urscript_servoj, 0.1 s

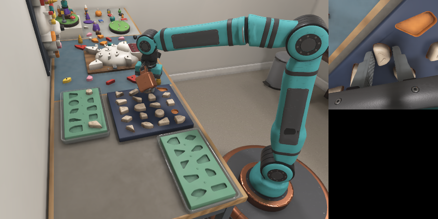R joints 37 6 102 0 72 -98, 574 -390 38, 0 0 -100, -87 49 0, 31. Base. Camera 824 493 673, -27 -72 -64, -95 31 6
servoj([0.6502, 0.1029, 1.7746, 0.0000, 1.2640, -1.7065])
rq_move(183)
set_base([0.000, 0.000, 0.0000])

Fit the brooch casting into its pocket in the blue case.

servoj([0.6413, 0.1098, 1.7113, 0.0002, 1.3218, -1.6714])
set_base([0.000, 0.000, 0.0005])
